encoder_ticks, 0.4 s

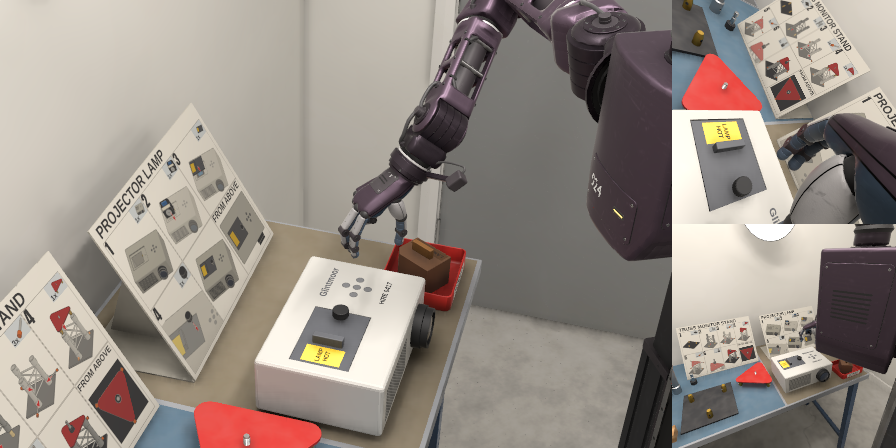R joints 76 91 -121 135 14 -39 71, 325 -284 1043, 0 0 -100, 98 18 0, 61, tips 12 2 104, 20 76 105, 5 75 105, -8 34 55, -18 33 50. Torso joints 874. Base. Camera 641 911 1926, -17 -81 -57, -98 19 2
2916,3086,670,3586,2202,1602,2860,61,12,2,104,20,76,105,5,75,105,-8,34,55,-18,33,50,874,0,0,2048

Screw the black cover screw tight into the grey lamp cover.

done
